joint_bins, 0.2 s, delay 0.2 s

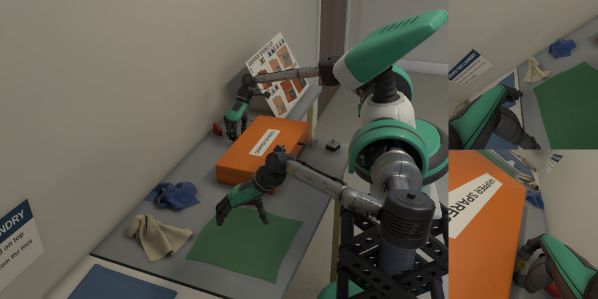R joints 84 62 -86 61 124 -65 -75, 569 -400 832, -1 0 -100, 47 88 0, 34, tips 15 23 124, 23 71 126, 6 71 125, -10 40 66, -22 39 59. L joints 50 103 -35 139 75 -60 48, 413 301 982, 0 0 -100, -100 2 0, 96, tips 15 12 123, 21 -106 124, 4 -106 125, -13 -107 122, -28 -104 102. Torso joints 218. Base. Camera 183 1346 1838, 21 -83 -51, -98 -21 -6

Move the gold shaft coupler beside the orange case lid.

128 128 128 128 128 128 128 62 128 132 128 128 123 128 128 124 128 128 128 128 128 128 128 128 128 128 128 128 128 128 255 128 128 128 128 128 128 128 128 128 128 128 128 128 128 128 128 128 128 128
